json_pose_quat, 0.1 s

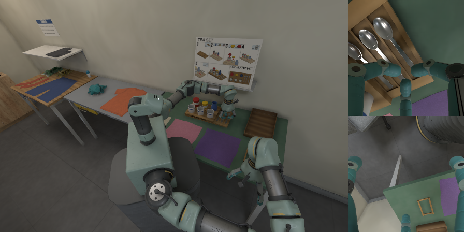R 410 -191 197, 0 0 -100, 0 100 0, 142, tips 0 -82 147, 71 41 147, -71 41 147. L 574 366 43, 1 1 -100, 74 -67 0, 18, tips 0 17 133, 15 -9 133, -15 -9 133. Base. Camera 120 -455 892, 5 75 -66, 98 -18 -13
{"right": {"position": [0.410, -0.191, 0.197], "rotation": [0.001, 0.000, -1.000, 0.000], "gripper": 0.142, "thumb": [0.000, -0.082, 0.147], "index": [0.071, 0.041, 0.147], "middle": [-0.071, 0.041, 0.147]}, "left": {"position": [0.574, 0.366, 0.043], "rotation": [0.002, -0.915, -0.404, -0.008], "gripper": 0.018, "thumb": [0.000, 0.017, 0.133], "index": [0.015, -0.009, 0.133], "middle": [-0.015, -0.009, 0.133]}, "base": [0.000, 0.000, 0.000]}

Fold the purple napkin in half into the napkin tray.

{"left": {"position": [0.555, 0.343, 0.065], "rotation": [0.002, -0.915, -0.404, -0.007], "middle": [-0.014, -0.009, 0.133]}}
